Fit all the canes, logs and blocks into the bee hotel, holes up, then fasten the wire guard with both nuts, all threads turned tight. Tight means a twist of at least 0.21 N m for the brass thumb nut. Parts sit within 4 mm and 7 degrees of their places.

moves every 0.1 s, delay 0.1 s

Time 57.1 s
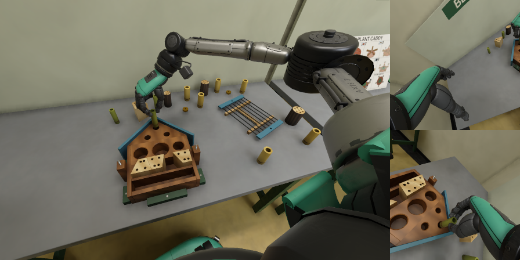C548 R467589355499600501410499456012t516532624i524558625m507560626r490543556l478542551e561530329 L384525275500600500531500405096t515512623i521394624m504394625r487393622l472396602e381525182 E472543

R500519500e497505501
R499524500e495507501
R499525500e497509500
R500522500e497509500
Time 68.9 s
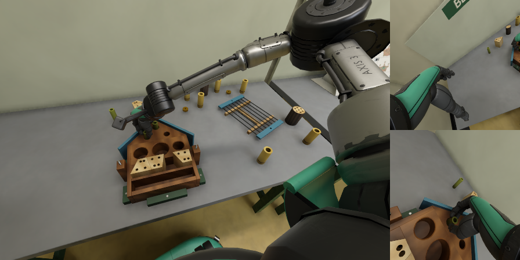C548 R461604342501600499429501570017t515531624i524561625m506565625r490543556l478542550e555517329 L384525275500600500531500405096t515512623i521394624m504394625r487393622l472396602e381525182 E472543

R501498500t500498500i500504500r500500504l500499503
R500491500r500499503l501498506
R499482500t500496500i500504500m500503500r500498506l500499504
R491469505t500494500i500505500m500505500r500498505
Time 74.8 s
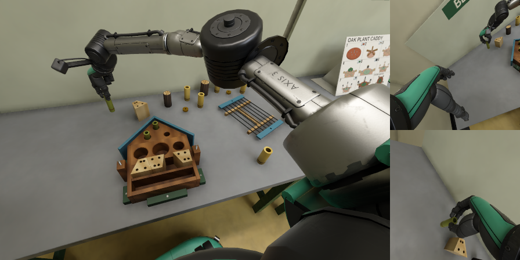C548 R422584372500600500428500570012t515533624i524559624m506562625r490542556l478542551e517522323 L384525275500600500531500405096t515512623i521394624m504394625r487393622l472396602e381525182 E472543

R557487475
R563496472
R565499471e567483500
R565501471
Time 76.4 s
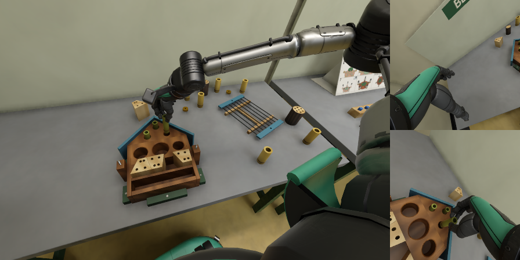C548 R478588347500600500428500570012t515533624i524559624m506562625r490543556l478542551e577514322 L384524275500600500531500405096t515512623i521394624m504394625r487393622l472396602e381525182 E472543

R498501500501500499500
R497503499502500498500
R498507499502500498500
R499512499
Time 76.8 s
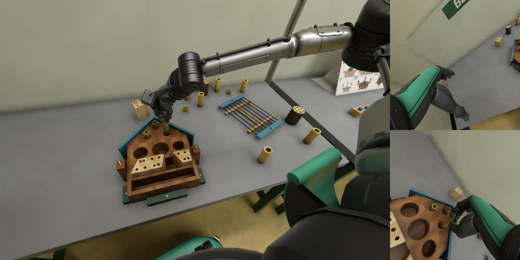C548 R478589347501600501428500570012t515533624i524559624m506562625r490543556l478542551e576514323 L384524275500600500531500405096t515512623i521394624m504394625r487393622l472396602e381525182 E472543

R500520500
R501525500
R501526500e498518504 Le500499500
R500522500
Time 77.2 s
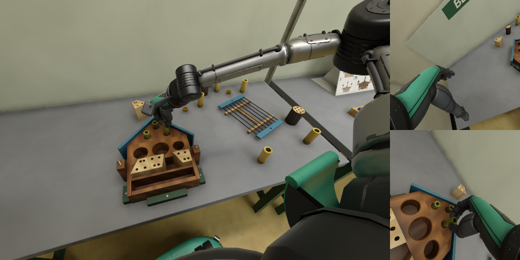C548 R478596346502600502428500570012t515533624i524559624m506562625r490543556l478542551e574517324 L384524275500600500531500405096t515512623i521394624m504394625r487393622l472396602e381525182 E472543

R500516500
R500509500
hold
hold
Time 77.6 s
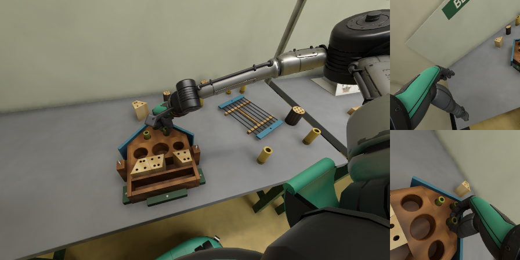C548 R478604347502600502428500570012t515533624i524559624m506562625r490543556l478542551e573522325 L384525275500600500531500405096t515512623i521394624m504394625r487393622l472396602e381525182 E472543

R500500500
Rt499510497i499498500m500492496
hold
hold
Rt500505499i500499500m499496499
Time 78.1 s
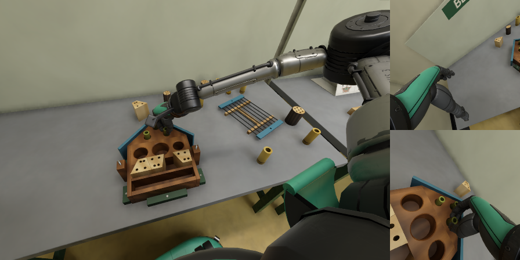C548 R477604347502600502428500570012t515533624i523559625m507561625r490543556l478542551e573522325 L384525275500600500531500405096t515512623i521394624m504394625r487393622l472396602e381525182 E472543

Rt501500500i500500499m499500500
Rt500499500i500501500m500501500
Rt500499500i500502500m501502500
Rt500498500i500503500m501502500
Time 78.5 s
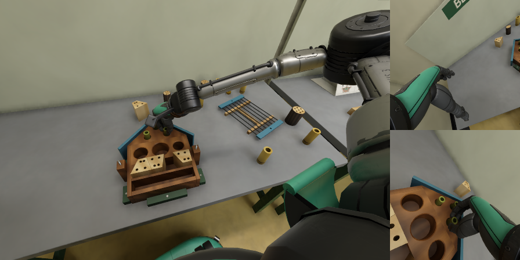C548 R477604347502600502428500570015t516531624i523560625m506563625r490543556l478542551e573522325 L384525275500600500531500405096t515512623i521394624m504394625r487393622l472396602e381525182 E472543

Rt500497500i500503500m500503500
hold
Rt500498500i500502500r500498502l500499501
Ri500502500m500501500r500498506l500499503
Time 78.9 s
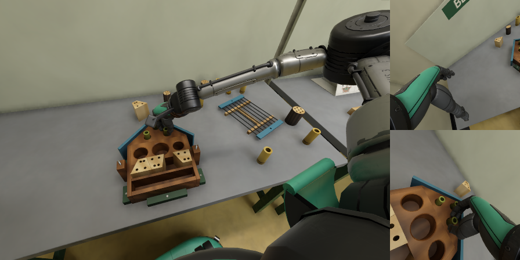C548 R477604347502600502428500570021t515529624i523563625m507566625r490542556l478542551e573522325 L384525275500600500531500405096t515512623i521394624m504394625r487393622l472396602e381525182 E472543

Rt500499500i500502501r500499505l500499503
R500496500i500502501r500500503l501498506
R500490500r500500502l500499503
R500478500r500500502l500500503
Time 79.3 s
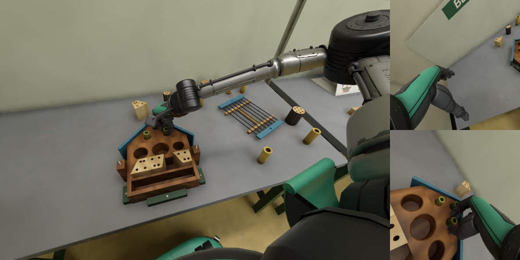C548 R477603347502600502428500570024t515528624i524566626m507566625r490541561l479539556e573522325 L384525275500600500531500405096t515512623i521394624m504394625r487393622l472396602e381525182 E472543

R500466499r500500502l500500502
R500460499r500500502
R500462500r500500502e507484494
R500470500r500500502l501500501
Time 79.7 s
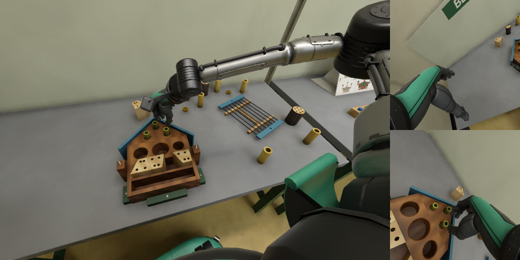C548 R477590347502600503428500570024t515528624i524566626m507566625r490541564l478539559e576518324 L384525275500600500531500405096t515512623i521394624m504394625r487393622l472396602e381525182 E472543

R500480500r500500502
R500489500
hold
hold
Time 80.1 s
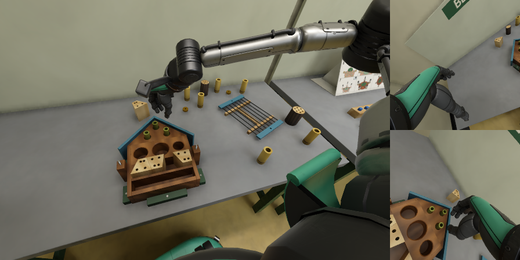C548 R477582347502600502428500570024t515528624i524566626m507566625r490541566l479539559e577514322 L384525275500600500531500405096t515512623i521394624m504394625r487393622l472396602e381525182 E472543

hold
B499498502
B496493510
B493485521
B489477532
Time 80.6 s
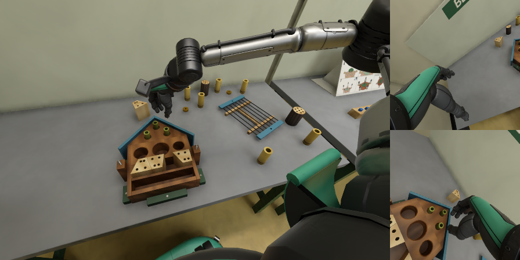C548 R477582347502600502428500570024t515528624i524566626m507566625r490541566l479539559e578514322 L384525275500600500531500405096t515512623i521394624m504394625r487393622l472396602e382525182 E472543

B485469541
B482463550
B480458557
B479454563
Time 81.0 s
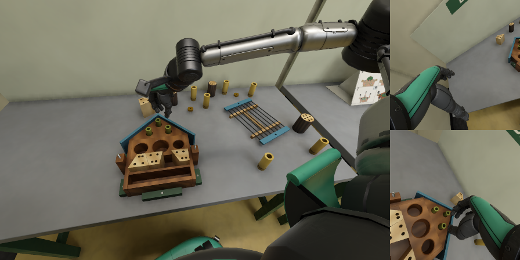C548 R477582347502600502428500570024t515528624i524566626m507566625r490541566l479539559e578514322 L384525275500600500531500405096t515512623i521394624m504394625r487393622l472396602e382525182 E472543

B478452566
B478451567
B479452565
B479454562
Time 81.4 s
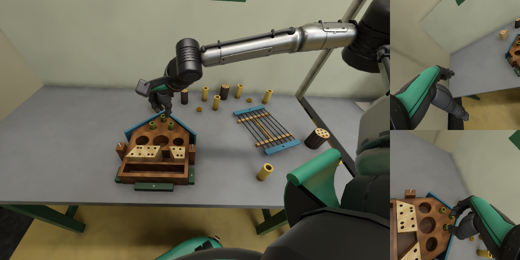C548 R477582347502600502428500570024t515528624i524566626m507566625r490541566l479539559e577514322 L384525275500600500531500405096t515512623i521394624m504394625r487393622l472396602e381525182 E472543

B481458558
B482463551
B485469543
B488476533
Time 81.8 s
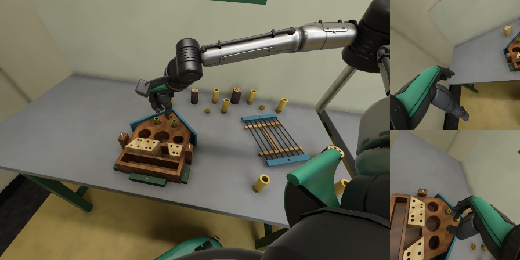C548 R477582347502600502428500570024t515528624i524566626m507566625r490541566l479539559e577514322 L384524275500600500531500405096t515512623i521394624m504394625r487393622l472396602e381525182 E472543

B493484522
B496493510
hold
hold
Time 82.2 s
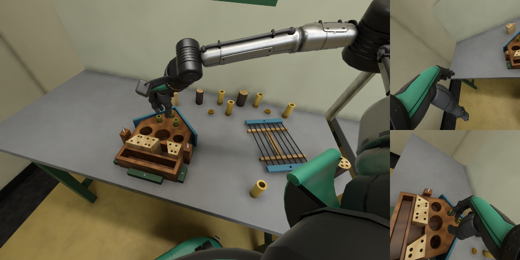C548 R477582347502600502428500570024t515528624i524566626m507566625r490541566l479539559e576514322 L384524275500600500531500405096t515512623i521394624m504394625r487393622l472396602e380525182 E472543

hold
hold
hold
hold
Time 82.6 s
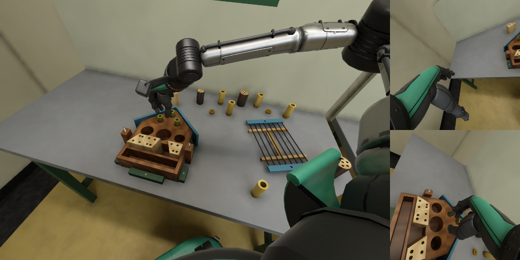C548 R477582347502600502428500570024t515528624i524566626m507566625r490541566l479539559e578514322 L384525275500600500531500405096t515512623i521394624m504394625r487393622l472396602e382525182 E472543

hold
hold
R499500508500501500500t500496500i500504500m500504500
R499501518500503500500t500490500i500510500m500510500
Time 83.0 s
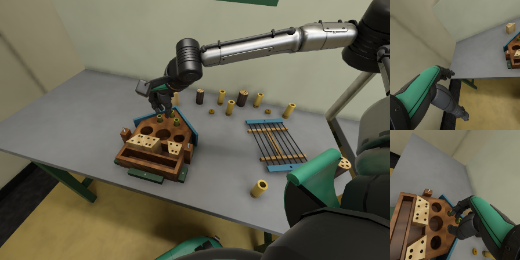C548 R477582347502600502428500570024t515528624i524566626m507566625r490541566l479539559e577514322 L384525275500600500531500405096t515512623i521394624m504394625r487393622l472396602e381525182 E472543

R499503535500507501500t500485500i500515500m500514500
R498505550500511501500t500486500i500513500m500513500
R497506562499515501500e476502509
R496506566499518501500e470501510
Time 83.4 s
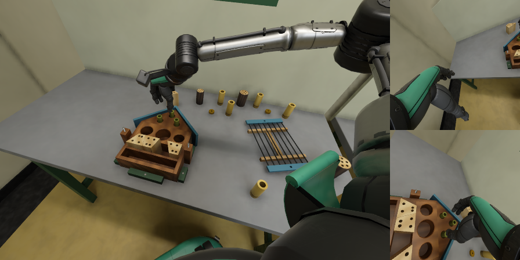C548 R477583360502600502435500576051t515514624i524580626m507580625r490541566l479539559e574515324 L384525275500600500531500405096t515512623i521394624m504394625r487393622l472396602e381525182 E472543

R496506568500519501500t500499500e466503511
R497506568500519501500e463508509
R498510566500518501500e458513509
R497514561501516501500
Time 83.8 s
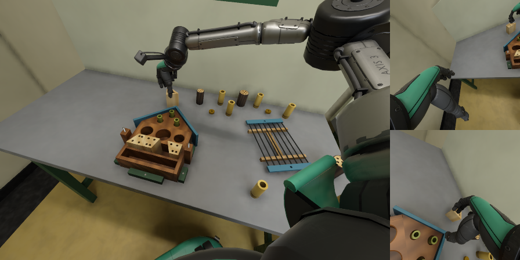C548 R475586387501600500456501590058t515510624i524583626m507583625r490541566l479539559e560517328 L384525275500600500531500405096t515512623i521394624m504394625r487393622l472396602e381525182 E472543

R498521547501512501500
R498525532501508501500
R499522516
R500514506
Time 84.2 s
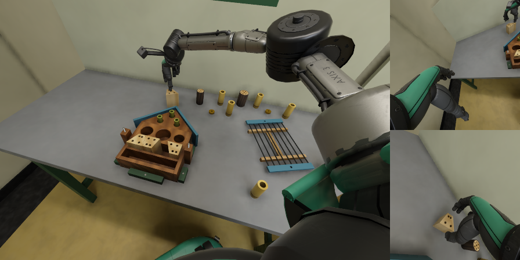C548 R474594406500600499472501596058t515510624i524583626m507583625r490541566l479539559e545525330 L384525275500600500531500405096t515512623i521394624m504394625r487393622l472396602e381525182 E472543

R501507501
R500504499
R500502499
R500501500
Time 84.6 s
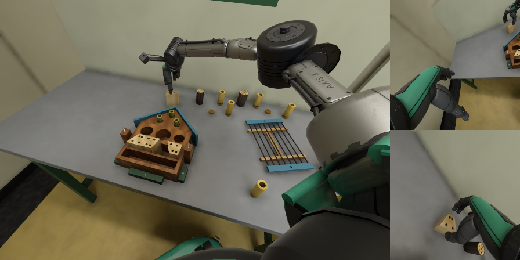C548 R474598408500600500473500596058t515510624i524583626m507583625r490541566l479539559e543528330 L384525275500600500531500405096t515512623i521394624m504394625r487393622l472396602e381525182 E472543

hold
hold
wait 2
R501505501t500501500
R501511501t500505500i500498500m500498500r500500499
